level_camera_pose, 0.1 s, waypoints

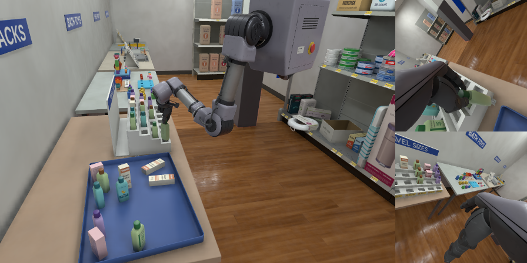R 219 274 1500, 0 100 0, -70 0 72, 96, tips 15 -12 123, 26 105 124, 5 106 125, -16 106 122, -40 102 103. L -155 523 1184, -20 98 8, -22 4 -98, 14, tips 15 -30 124, 22 -60 126, 5 -59 125, -12 -43 56, -28 -40 51. Base. Camera 742, 1 44 90, 100 -3 0
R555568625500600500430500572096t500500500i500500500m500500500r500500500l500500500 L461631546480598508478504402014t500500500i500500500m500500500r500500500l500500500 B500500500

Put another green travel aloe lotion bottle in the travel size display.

R555569625500600500430500572096 L459630557485598514446504416001t501489497i499508498m500504498
